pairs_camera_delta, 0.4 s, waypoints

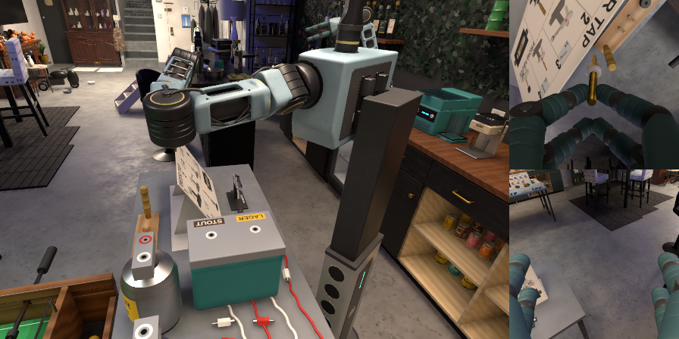R 246 -590 1277, -92 15 37, 29 -39 87, 112, tips 19 -66 131, 19 66 131, -19 66 131, -19 -66 131. L -264 -130 933, -33 74 59, -64 29 -71, 2, tips 19 7 130, 19 -11 131, -19 -7 131, -19 4 130. Base. Camera 735, 4 -87 -49

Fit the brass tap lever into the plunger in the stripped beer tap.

R: position x=+0 y=+0 z=+0 rotation rx=+0.0 ry=-0.1 rz=+0.1 | L: position x=+114 y=+10 z=+109 rotation rx=-2.2 ry=+23.2 rz=+12.8 grip=-2 thumb thumb_x=+0 thumb_y=-9 thumb_z=-4 index index_x=+0 index_y=+15 index_z=-7 middle middle_x=+0 middle_y=+14 middle_z=-7 ring ring_x=+0 ring_y=-15 ring_z=-8 | base forward=+0 left=+0 turn_left=+0.0
